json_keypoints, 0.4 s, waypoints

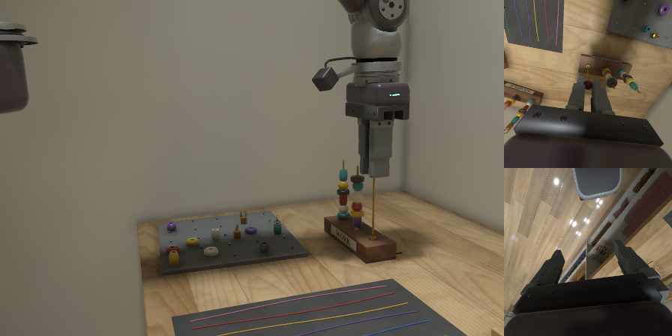R 326 -126 221, 0 0 -100, 0 100 0, 94. L 415 543 138, 0 -1 -100, -70 71 0, 17. Base. Camera 590 -124 291, -49 85 -21, 87 49 -4
{"right": {"points": [326.3, -125.9, 341.0, 326.1, -183.0, 221.0, 326.0, -69.0, 220.9]}, "left": {"points": [415.6, 543.9, 258.5, 402.5, 556.2, 138.4, 428.4, 530.0, 138.6]}, "base": [0.0, 0.0, 0.000]}

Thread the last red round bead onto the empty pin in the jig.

{"right": {"points": [325.5, -125.7, 341.2, 325.4, -182.7, 221.2, 325.4, -68.7, 221.2]}, "left": {"points": [415.7, 544.0, 208.5, 403.7, 555.0, 88.4, 427.2, 531.2, 88.6]}, "base": [0.1, 0.3, -0.001]}
